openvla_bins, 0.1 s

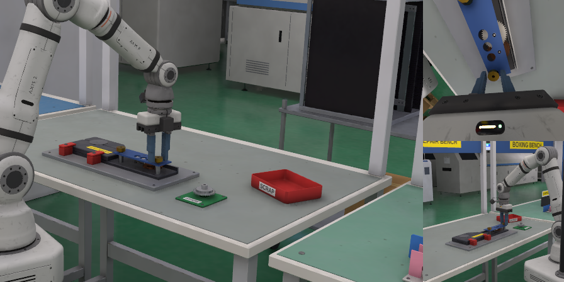R -142 41 1871, -5 97 24, 79 -11 60, 31. Camera 592, 5 -97 -25

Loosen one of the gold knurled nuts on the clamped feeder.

128 128 128 128 128 128 72
